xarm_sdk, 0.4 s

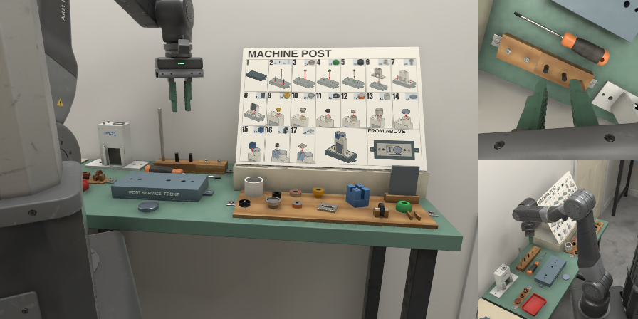R 377 -315 184, 0 0 -100, 2 100 0, 24. Camera -490 -96 303, 88 -39 -28, -40 -91 -1
arm.set_servo_cartesian([376.8, -315.2, 183.8, 179.7, -0.1, 179.1])
arm.set_gripper_position(182)

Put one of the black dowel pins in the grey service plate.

arm.set_servo_cartesian([399.4, -337.2, 101.9, 180.3, 0.0, 178.6])
